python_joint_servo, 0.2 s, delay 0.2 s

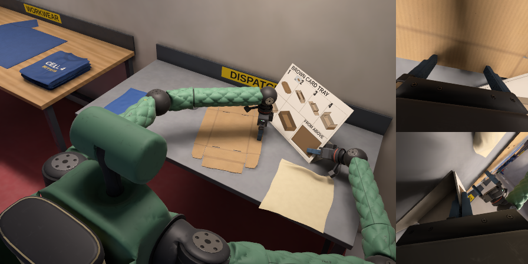R joints 64 54 -66 81 132 -55 -37, 918 -309 45, 24 86 -44, -74 46 50, 3. L joints 83 13 -85 66 82 -91 -18, 943 -51 23, 0 0 -100, 94 33 0, 110. Torso joints 549. Base. Camera -247 -439 1054, 64 41 -65, 55 -83 2
right.servo_j([1.112, 0.936, -1.150, 1.417, 2.298, -0.958, -0.638])
right.gripper.move(0.003)
left.servo_j([1.454, 0.226, -1.479, 1.156, 1.436, -1.580, -0.313])
left.gripper.move(0.110)
torso.move(0.549)
base.move(0.000, 0.000, 0.000)

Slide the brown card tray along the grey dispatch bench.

right.servo_j([1.110, 0.937, -1.148, 1.421, 2.296, -0.950, -0.644])
right.gripper.move(0.000)
left.servo_j([1.456, 0.212, -1.480, 1.116, 1.432, -1.574, -0.339])
